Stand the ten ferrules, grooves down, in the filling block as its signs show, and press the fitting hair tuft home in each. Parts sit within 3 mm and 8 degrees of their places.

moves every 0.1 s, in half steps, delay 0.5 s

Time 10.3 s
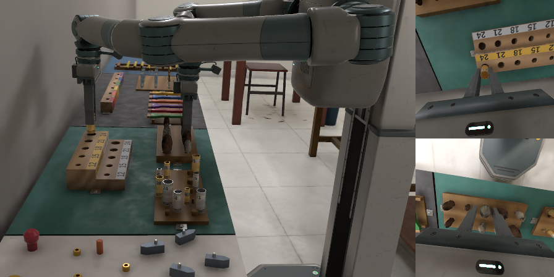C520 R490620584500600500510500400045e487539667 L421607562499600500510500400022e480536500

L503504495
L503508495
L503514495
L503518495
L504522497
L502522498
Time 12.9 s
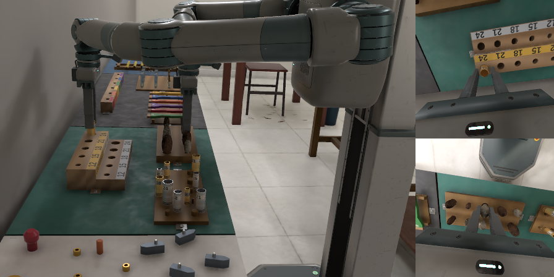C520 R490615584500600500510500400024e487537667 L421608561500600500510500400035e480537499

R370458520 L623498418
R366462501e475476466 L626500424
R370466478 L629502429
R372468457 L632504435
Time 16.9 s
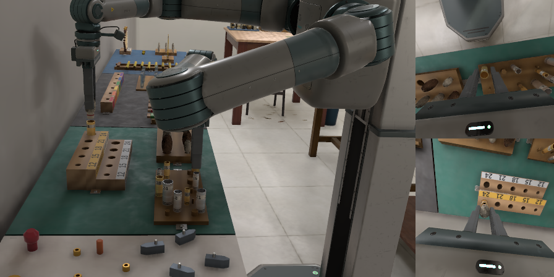C520 R421595562500600500510500400028e471524631 L500621527500600500510500400035e493553443

R503524504
R502532502
R502538500e499516492
R502546500
R502550500
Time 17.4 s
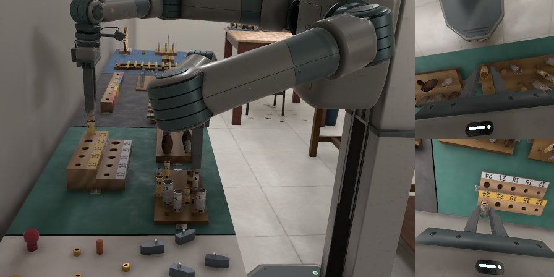C520 R422596562500600500510500400028e471524631 L500621527500600500510500400035e493553443

R502538500
R502534502
R502520502 L498502500
R502506502
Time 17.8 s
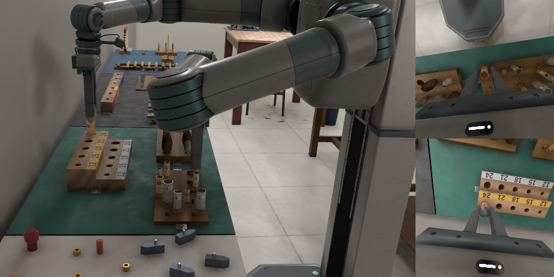C520 R421602562500600500510500400028e471527631 L499621527500600500510500400035e493552443

R502504502
hold
hold
hold
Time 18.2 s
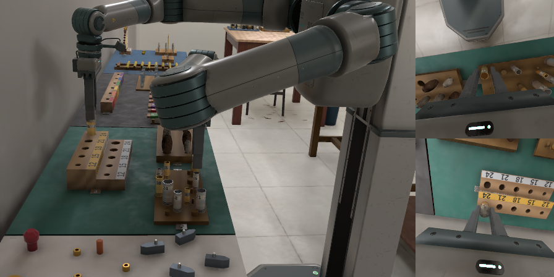C520 R422603562499600500510500400028e471527631 L500621527499600500510500400035e494552443

hold
hold
R502502502500500500511
R502500502500500500514 L502500500500500500465
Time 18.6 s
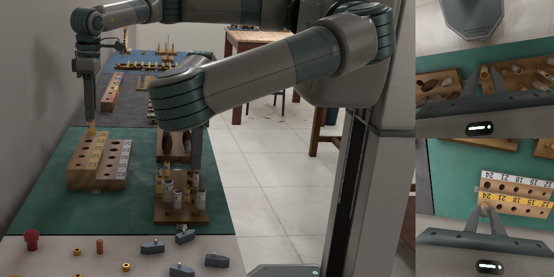C520 R421603562500600500510500400028e471527631 L499622527500600500510500400035e494553443

hold
R502494500 L502498500
hold
R504494499
R502486500 L502490500
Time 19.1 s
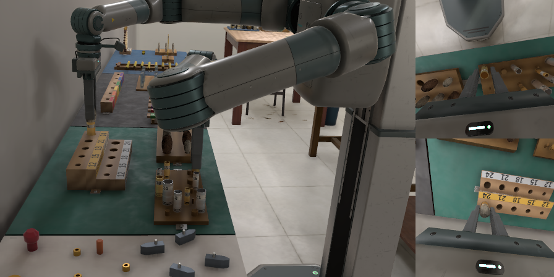C520 R421603562500600500510500400042e471527631 L500622527500600500510500400020e494553443

R502474500 L502480500
R502454500 L502462500
R508440500 L498448498
R537440503 L476436482
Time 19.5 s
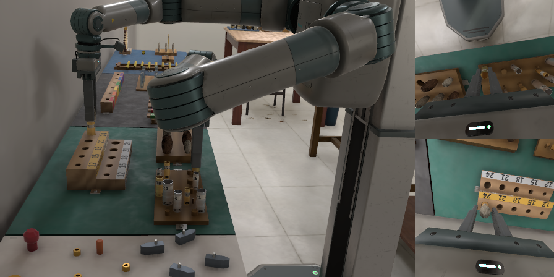C520 R421603562500600500510500400042e471527631 L500621527500600500510500400019e494553443

R571454509 L448434463
R600478512 L415442449
R619498514 L392454445
R625514515 L373468454
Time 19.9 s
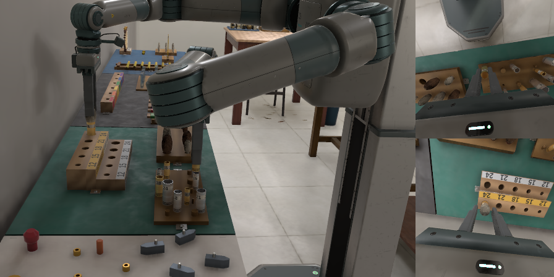C520 R422597562500600500510500400042e471524632 L499617527500600500510500400019e493550443

R627522515 L362476469
R629528515 L356482492
R627530515e513516538 L356486515
R627534515e512518532 L361488538498500502500
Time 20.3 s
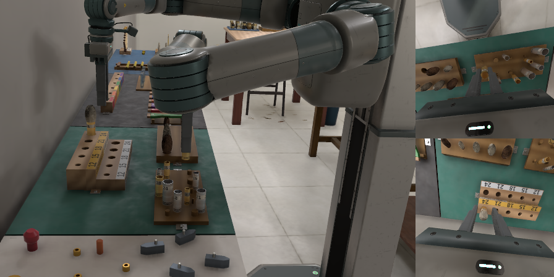C520 R435592564499600500510500400042e473521640 L488607521500600501510500400019e495541436

R621536514e511518526 L364490556
R606540513 L371494571
R585538511 L377494582
R556536506 L385496593
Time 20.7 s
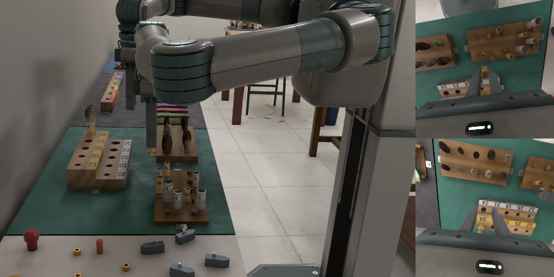C520 R455596566499600500510500400042e476523648 L465604518501600501510500400019e493538438

R533532504 L392498597
L406504595
R506510501 L420512586
R504502499 L447520563
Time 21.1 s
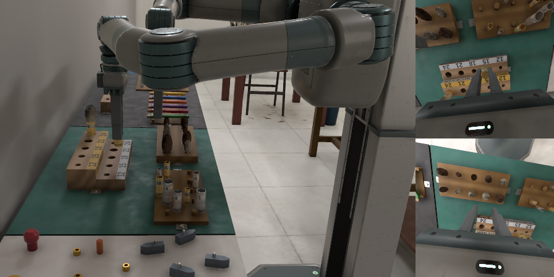C520 R472602568499600500510500400042e478526652 L443603527502600500510500400019e486536454

L469524540
L487520519
hold
hold
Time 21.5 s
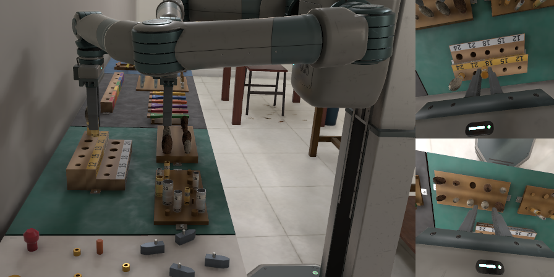C520 R476606569499600500510500400042e478529652 L428603541502600500510500401019e481535472

hold
hold
hold
hold
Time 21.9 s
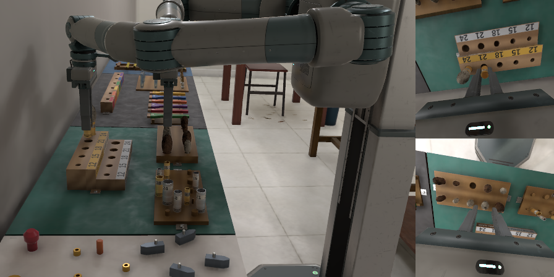C520 R476607569500600500510500400042e478529652 L422607547500600500510500400019e480536485

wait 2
R502514498 L506504499
R502532498 L506512499
R502558498 L506518499
R502572498 L504520497
R502566500 L504520497
R502546500 L504522497
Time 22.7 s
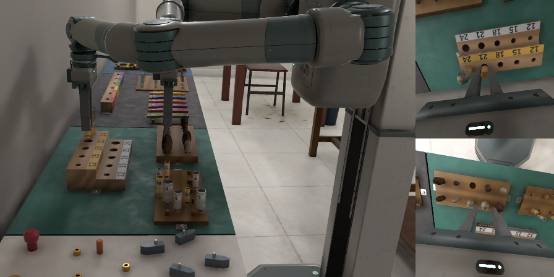C520 R476607569500600500510500400042e478529652 L422607548500600500510500400019e480536485

R502524500 L504520497
L502518498
hold
hold
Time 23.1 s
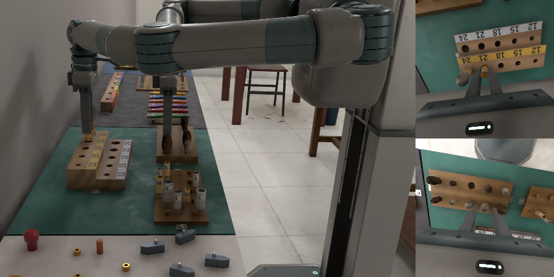C520 R476614569500600500510500400042e478534652 L422610548500600500510500400019e480538485

hold
hold
hold
hold
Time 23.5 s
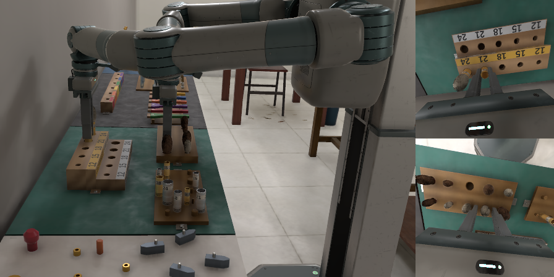C520 R476621569500600500510500400042e478538652 L422614548500600500510500400019e480540485

R504498497
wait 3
R502498498500500500460 L504498499500500500514
R502498498500500500460
R502498498500500500470
hold
L502496498
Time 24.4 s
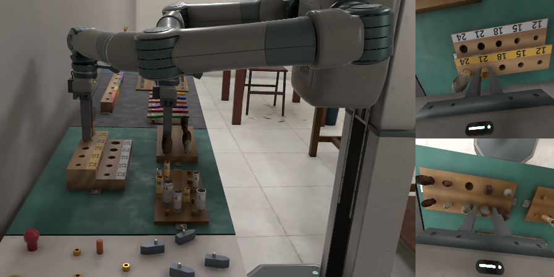C520 R476621569500600500510500400042e478538651 L422614548500600500510500400019e480540485

L502490498
L502478498
R502490500 L504462497
R502478500 L507448495
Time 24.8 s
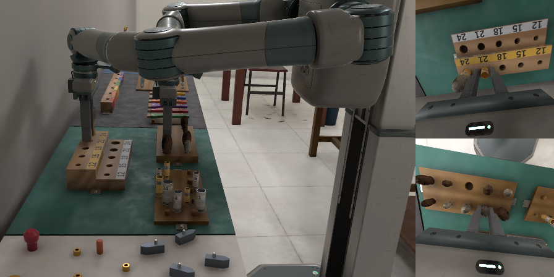C520 R476621568500600500510500400020e478538651 L423614548500600500510500400033e480540485

R502462500 L530444474
R498446498e496460503 L556448449500502500500
R472432505e499454506 L581462422500504500500
R445422510e501448508 L597476407500506500500
R411420513e499450506 L605488399
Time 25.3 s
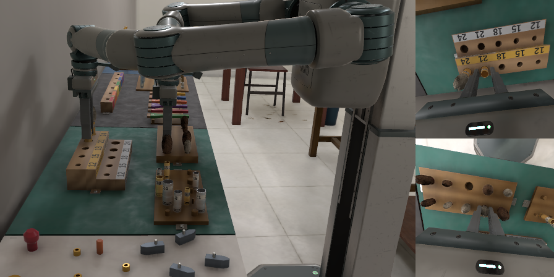C520 R476621568500600500510500400020e478538651 L422612548500600500510500400033e480539485

R387424507e495456493 L607496399502504498500
R375432493 L609502396502504498500
R369434476 L608502394500504498500
R374442456 L611506396500504498500
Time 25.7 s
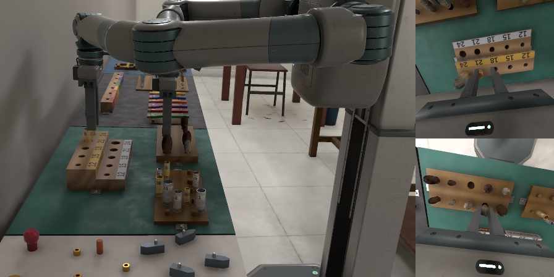C520 R475613569500600500510500400020e478533652 L429603542499600500509500400033e481535474

R377446442 L611508396500504498500
R382452426 L609512398500504498500
R391462417 L607514399500506498500
R405482414 L599520408
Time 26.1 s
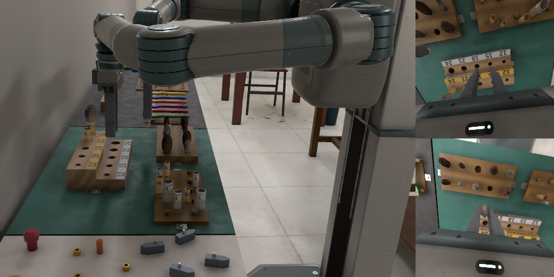C520 R459601570500600500510500400020e478525652 L446602525499600500506500400033e487535450

R423504423 L585522421500504498500
R451524446 L561526446
R474534472 L539528468500502498500
R490528490 L520520488
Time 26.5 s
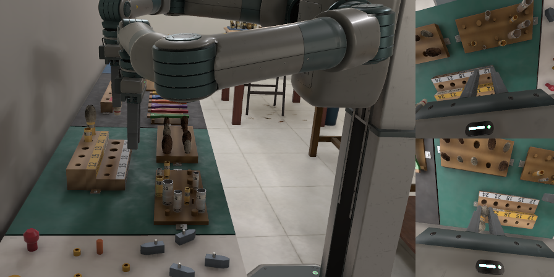C520 R436591560501600500510500400020e472521634 L465604507498600500504500400033e501537426

hold
hold
L502500500
hold
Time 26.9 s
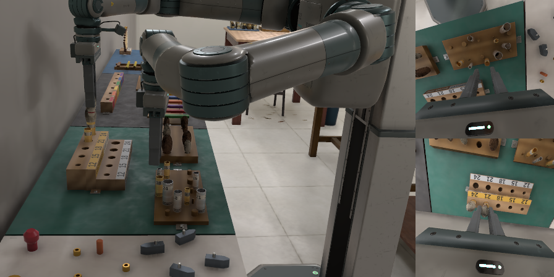C520 R424592548501600501510500400020e469522620 L478608494499600501502501400033e510539415

hold
hold
R503498504
R503498506 L501498504
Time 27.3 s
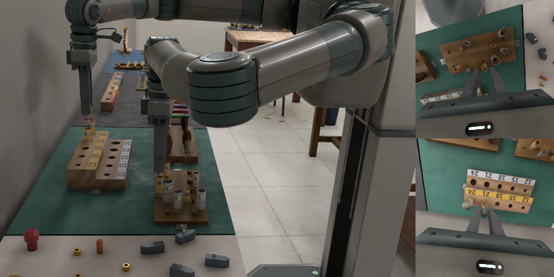C520 R422595548500600500510500400022e469523619 L479610493499600500501500400033e511540414

L499498504
hold
L501498504
hold
hold
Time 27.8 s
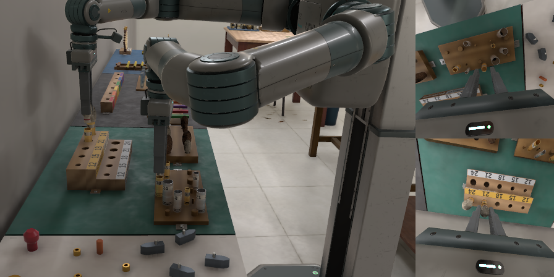C520 R423595548500600500510500400024e469523619 L479610493500600500501500400033e511540414

hold
R503512504 L502514502
R503524504 L502532502
R503532504 L502552502
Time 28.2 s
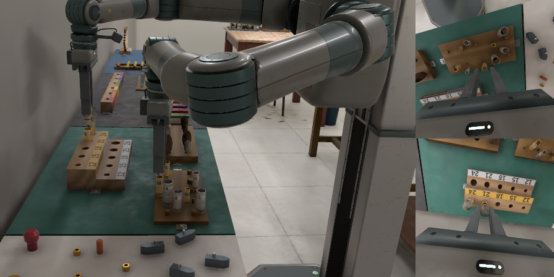C520 R423595548500600500510500400024e469523620 L479610493500600500501500400033e511540415

R502532502 L502562502
R502536502 L502556500
R502540502 L502540500
R502546502e498524488 L502522502
R502550502e500524490 Le496500503
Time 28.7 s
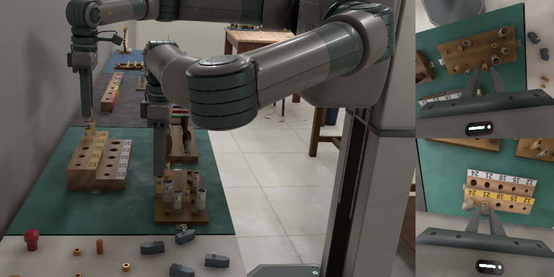C520 R423597548500600500510500400024e469524620 L479613493500600500501500400033e511541415

R502538502
R502534502 L498498500
R502520502
R502508502
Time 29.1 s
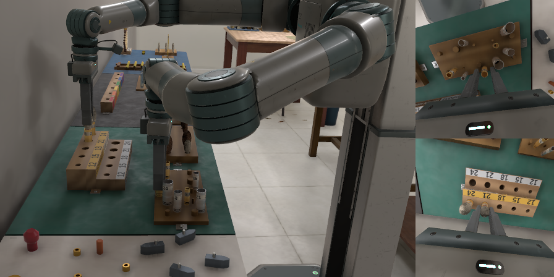C520 R423604548500600500510500400024e469529619 L479622493500600500501500400033e512547415

R502504502
hold
hold
hold
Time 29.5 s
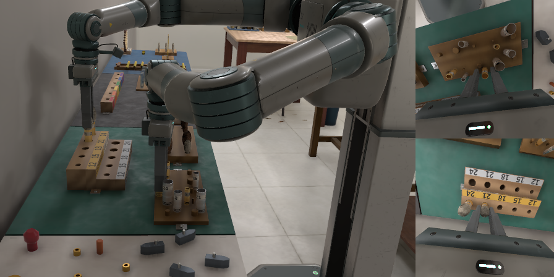C520 R423605548500600500510500400024e469528619 L479622494499600500501500400033e511546415

hold
hold
R502502502500500500511
R502500502500500500515 L502498502500500500466
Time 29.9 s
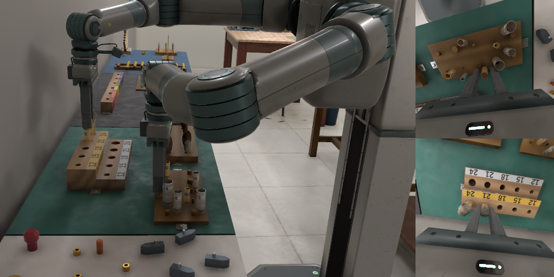C520 R423605548500600500510500400024e469528619 L479623493500600500501500400033e511546415

R502498502
L502498502
hold
L502496502
R502488502 L502490502
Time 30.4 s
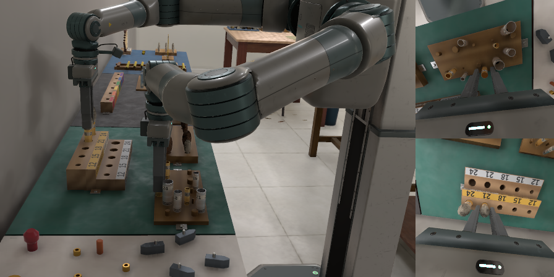C520 R423605548500600501510501400039e469528619 L479623493500600500501500400028e511546415

R502476502 L502480502
R502456502 L502464502
R505436503 L499448504
R514416510 L479440518
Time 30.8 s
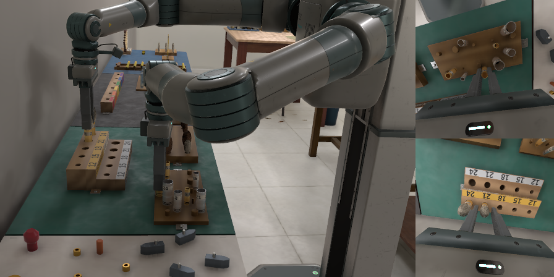C520 R423605548500600500510500400039e469528619 L479622493500600500501500400017e511546415

R530406519 L454440535500498498500
R558420538 L427450556500496498500
R584448556 L411458569498496500500
R602482568 L403468577498496502500
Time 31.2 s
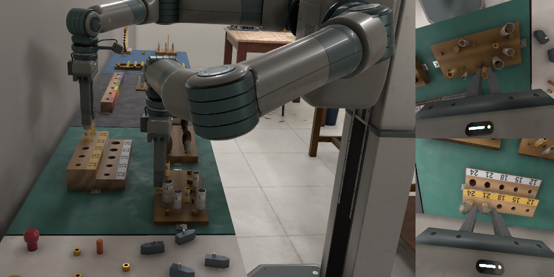C520 R423599548500600501510501400039e469525620 L479618493499600500501500400017e511544415

R611508573 L399474580498496502500
R613528572 L397480580500494502500
R613540570 L395482579
R611548571 L395484579500494502500
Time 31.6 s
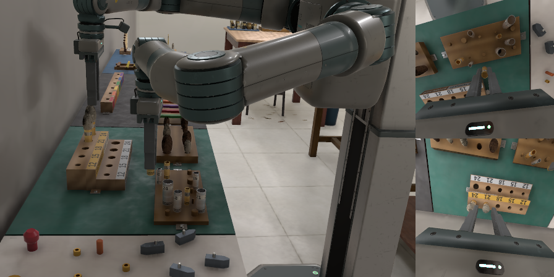C520 R430586553499600501510501400039e471518628 L469609500501600500503500400017e503540423

R611552569e534524585 L395486579
R611556569 L397490578500496502500
R604556564 L400494576501496504500
R592556556 L411502566501496504500
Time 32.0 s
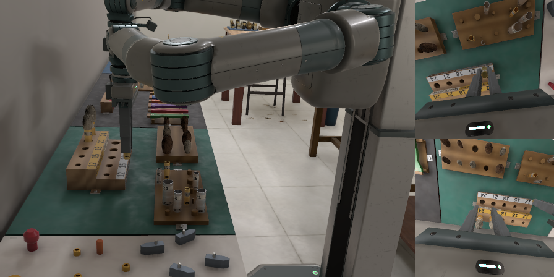C520 R447589564499600500510500400039e475519645 L452606513501600500506500400017e492538439

R576554545 L425508555501496504500
R553546531 L448516536
R532536516 L471522520
R515524505 L489518506
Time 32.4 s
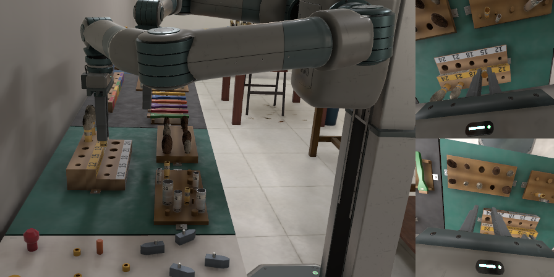C520 R463597574499600500510500400039e479522655 L437604525501600500508500400017e486537453

hold
hold
hold
R502498500
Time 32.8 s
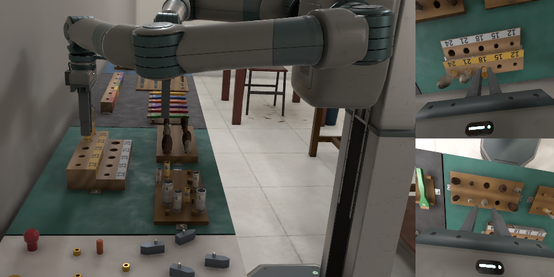C520 R474606582499600500510500400039e485528665 L424606534500600500510500400017e482537470

hold
hold
L502498498
R501498496 L503498495
hold
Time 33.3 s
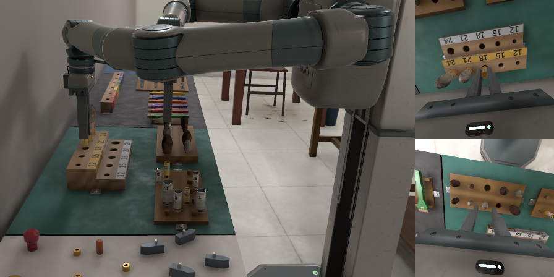C520 R475608582500600500510500400039e485529665 L424608534500600500510500400017e482537471

L503498495
hold
R502498498
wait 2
R502514498 L502506498
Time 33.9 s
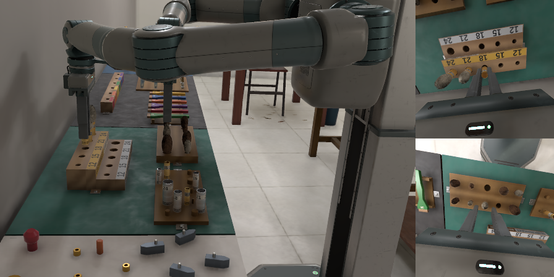C520 R475608582500600500510500400039e485529665 L424608534500600500510500400017e482538470

R504530497 L502514498
R504554497 L502518500
R502566500 L502520500
R502562500 L502520500
R502544500 L502522498
R504524499 L502520498
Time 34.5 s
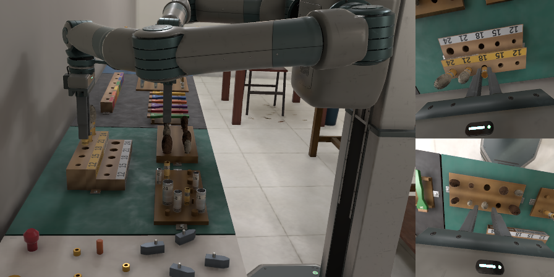C520 R475609582500600500510500400039e485529665 L424608534500600500510500400017e482538470

R502508500 L502516498
L502510498
hold
R502498498
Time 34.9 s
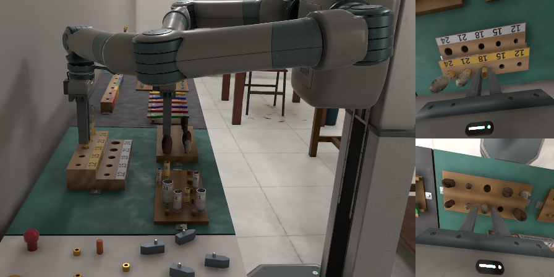C520 R475619582500600500510500400039e485535664 L424612534500600500510500400017e482540471

hold
hold
R502498498500500500461 L504498499500500500513
hold
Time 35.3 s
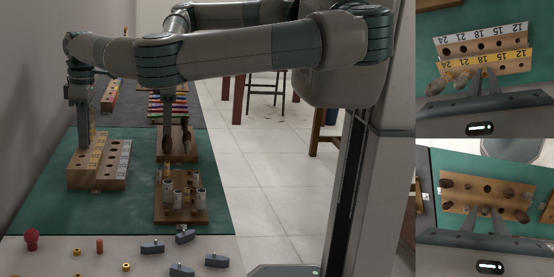C520 R475621582500600500510500400039e485538664 L424615534500600500510500400017e482541471

hold
hold
R502494498 L502494498
R502484498 L502486498
R502470498 L502470498
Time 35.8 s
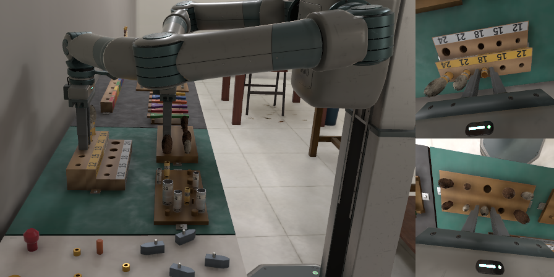C520 R475621582500600500510500400020e485538664 L424615534500600500510500400030e482541471

R502450498e499468504 L504454497
R492428487e490452490 L515444483
R472408469 L535442459
R445396443 L558452430
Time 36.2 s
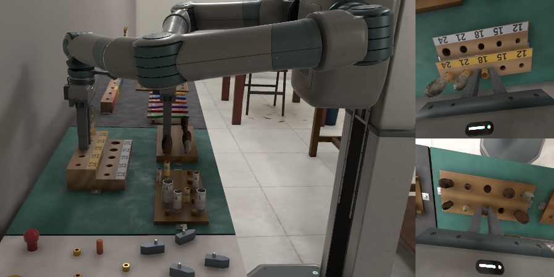C520 R475621582500600500510500400017e485538664 L424615534500600500510500400030e482541471

R425402423 L576468406
R415442416 L587488398
R406454412 L593498401
R404456410 L606500411
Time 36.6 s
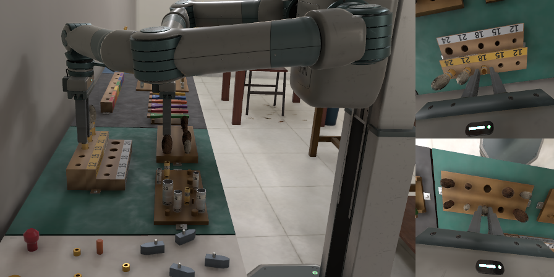C520 R475619582502600500510500400017e485536664 L424608533500600500510500400030e482538470

R408458409 L618500423
R407460407 L628504444
R405460408 L635506469
R403466408 L634510499
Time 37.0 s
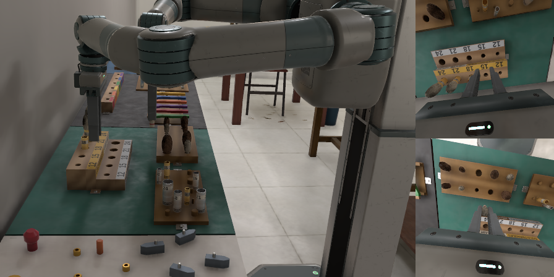C520 R462603570500600500510500400017e479527654 L436603519499600500510500400030e486536453

R402470409 L630514531
R409482415 L614518554
R419494424 L594522566e479518539
R438510442 L568524560
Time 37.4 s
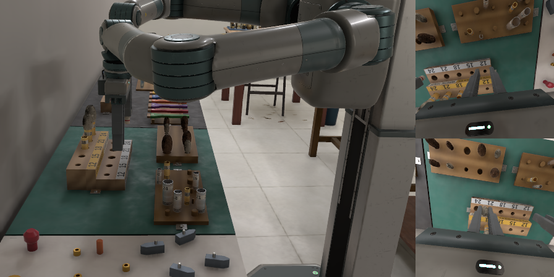C520 R445596553501600501510500400017e471523633 L457604506499600500510501400030e497537431

R463522464 L543526543
R483524485 L523524524
hold
hold
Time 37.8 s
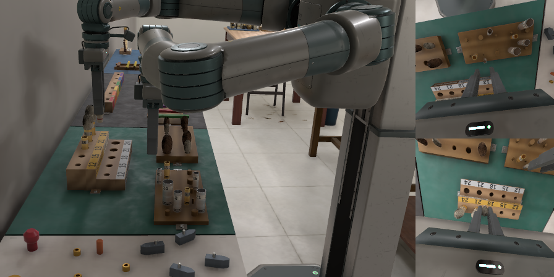C520 R431592540501600501510500400017e469522618 L474606511499600500510500400030e499539429

hold
hold
hold
hold
